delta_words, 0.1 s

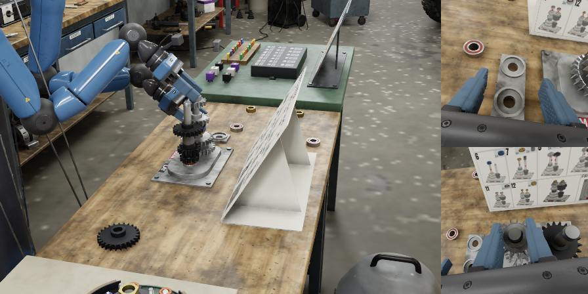R -80 526 1471, 73 68 -11, -14 0 -99, 33. L -82 669 1633, 79 56 -25, -30 0 -95, 74. Base. Camera 734, -1 43 91, 100 2 0

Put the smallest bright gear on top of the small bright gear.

R left 2 down 16 away 1 tipaway 0 close 33 L right 0 B500500500
